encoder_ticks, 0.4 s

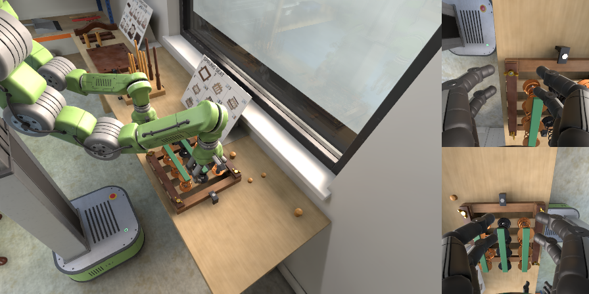R joints 31 6 38 73 112 157 -101, 466 -431 238, 1 1 -100, -100 -2 -1, 59, tips 18 -37 146, 18 38 146, -18 37 146, -18 -37 146. L joints -44 -9 49 61 136 126 0, 380 -97 151, 0 0 -100, 100 -1 0, 60, tips 19 38 147, 18 -38 147, -18 -38 147, -18 38 147. Torso joints 825. Base. Camera 200 -823 911, 42 52 -75, 84 -54 9
2404,2111,2483,2875,3325,3839,905,59,18,-37,146,18,38,146,-18,37,146,-18,-37,146,1542,1946,2610,2738,3592,3477,2044,60,19,38,147,18,-38,147,-18,-38,147,-18,38,147,825,0,0,2048

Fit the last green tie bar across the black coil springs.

2411,2113,2487,2868,3323,3838,896,60,18,-38,146,18,38,146,-18,37,146,-18,-38,146,1542,1946,2610,2738,3592,3476,2044,60,19,38,147,18,-38,146,-18,-39,147,-18,38,147,825,0,0,2048
